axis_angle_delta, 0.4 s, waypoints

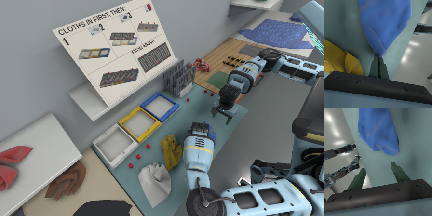R 423 57 120, -1 0 -100, 100 0 -1, 71. L 429 280 55, -1 1 -100, -100 0 1, 2. Base. Camera 282 596 821, 50 -42 -76, -71 -69 -9

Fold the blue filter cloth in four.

right position: 0.0 -0.9 0.1; rotation: -0.11 -0.32 0.94 0.6; gripper: 6.8
left position: -0.2 -0.4 0.8; rotation: 0.05 -0.08 1.00 0.6; gripper: 0.1
base: 0.0 0.0 0.0
